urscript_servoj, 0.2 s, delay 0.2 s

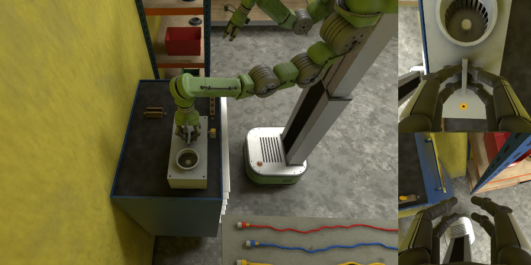R joints -6 -57 96 91 122 135 -127, 431 -195 182, 39 -9 -91, -21 -98 1, 24, tips 18 -20 147, 18 20 147, -18 20 146, -18 -20 147. L joints 17 34 43 32 120 136 -72, 620 404 120, -1 15 -99, 100 -1 -1, 3, tips 18 9 145, 18 -10 145, -18 -10 145, -18 9 145. Torso joints 821. Base. Camera 542 920 926, 4 -55 -83, -100 -2 -3
servoj([-0.0981, -1.0022, 1.6733, 1.5866, 2.1260, 2.3582, -2.2089]) # right
rq_move(207) # right
set_thumb([0.018, -0.020, 0.147]) # right
set_index([0.018, 0.020, 0.147]) # right
set_middle([-0.018, 0.020, 0.146]) # right
set_ring([-0.018, -0.020, 0.147]) # right
servoj([0.3040, 0.5894, 0.7584, 0.5555, 2.1020, 2.3706, -1.2501]) # left
rq_move(249) # left
set_thumb([0.018, 0.009, 0.145]) # left
set_index([0.018, -0.010, 0.145]) # left
set_middle([-0.018, -0.010, 0.145]) # left
set_ring([-0.018, 0.009, 0.145]) # left
set_torso([0.821])
set_base([0.000, 0.000, 0.0000])

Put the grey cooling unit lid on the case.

servoj([-0.0988, -1.0000, 1.6740, 1.5834, 2.1254, 2.3584, -2.2086]) # right
rq_move(208) # right
set_middle([-0.018, 0.020, 0.147]) # right
servoj([0.3033, 0.5920, 0.7532, 0.5542, 2.1025, 2.3671, -1.2475]) # left
rq_move(238) # left
set_thumb([0.018, 0.013, 0.145]) # left
set_index([0.018, -0.012, 0.145]) # left
set_middle([-0.018, -0.012, 0.146]) # left
set_ring([-0.018, 0.012, 0.145]) # left
set_base([0.000, 0.000, -0.0002])
